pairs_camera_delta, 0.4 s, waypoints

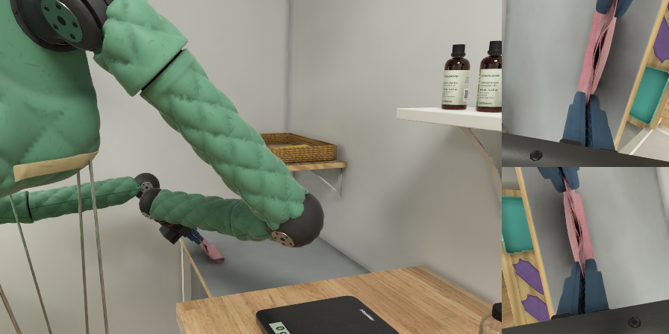R -164 223 1389, 50 58 64, 69 -72 10, 3. L -195 206 1485, 68 69 25, -69 72 -10, 3. Base. Camera 1360, 0 -98 -18

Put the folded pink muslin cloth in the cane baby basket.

R: position x=+52 y=-155 z=-4 rotation rx=-5.3 ry=-3.0 rz=+16.0 grip=-3 | L: position x=+52 y=-155 z=-4 rotation rx=-5.6 ry=-2.8 rz=+15.7 grip=-2 | base forward=+0 left=+0 turn_left=+0.0
